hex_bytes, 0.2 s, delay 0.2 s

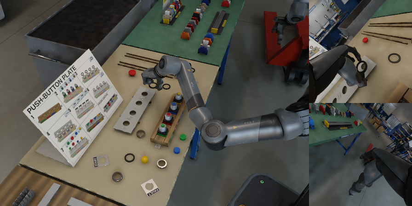R 664 838 1353, 0 100 0, 12 0 99, 96, tips 17 -13 122, 29 106 123, 6 107 125, -18 107 121. L -12 908 1028, -1 100 2, 75 2 -66, 22, tips 17 -20 108, 26 -72 109, 6 -45 63, -13 -42 56. Base. Camera 991, 0 71 71, 100 0 0

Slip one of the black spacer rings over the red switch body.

8008008008008008000008008008008008008008008008008008008006CCA247D580C8087BEEDA800800800800800800800800800800800800800800800
